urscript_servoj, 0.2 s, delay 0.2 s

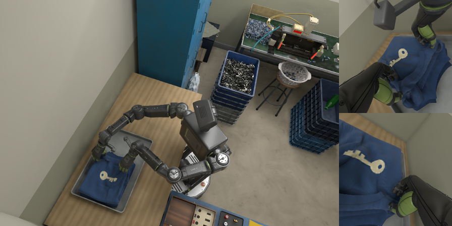R joints 77 37 -68 58 71 -67 5, 656 -292 887, -15 -4 -99, 96 23 -15, 26, tips 15 26 124, 21 67 126, 4 67 125, -12 68 121, -28 70 109. L joints 87 -12 -87 63 51 -90 86, 540 -141 923, -4 -1 -100, -98 -20 5, 37, tips 15 -21 124, 21 -73 125, 4 -73 125, -13 -74 122, -28 -76 109. Torso joints 371. Base. Camera 705 406 2490, -35 -41 -84, -84 54 9
servoj([1.3376, 0.6391, -1.1858, 1.0057, 1.2344, -1.1768, 0.0876]) # right
rq_move(187) # right
set_thumb([0.015, 0.026, 0.124]) # right
set_index([0.021, 0.067, 0.126]) # right
set_middle([0.004, 0.067, 0.125]) # right
set_ring([-0.012, 0.068, 0.121]) # right
set_little([-0.028, 0.070, 0.109]) # right
servoj([1.5227, -0.2066, -1.5160, 1.1081, 0.8983, -1.5662, 1.5046]) # left
rq_move(156) # left
set_thumb([0.015, -0.021, 0.124]) # left
set_index([0.021, -0.073, 0.125]) # left
set_middle([0.004, -0.073, 0.125]) # left
set_ring([-0.013, -0.074, 0.122]) # left
set_little([-0.028, -0.076, 0.109]) # left
set_torso([0.371])
set_base([0.000, 0.000, 0.0000])

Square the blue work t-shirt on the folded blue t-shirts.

servoj([1.3198, 0.6453, -1.1875, 1.0228, 1.2239, -1.1644, 0.1091]) # right
servoj([1.4929, -0.2098, -1.5340, 1.0988, 0.8755, -1.5410, 1.5047]) # left
rq_move(155) # left
set_little([-0.027, -0.076, 0.109]) # left
set_base([0.000, 0.000, 0.0002])
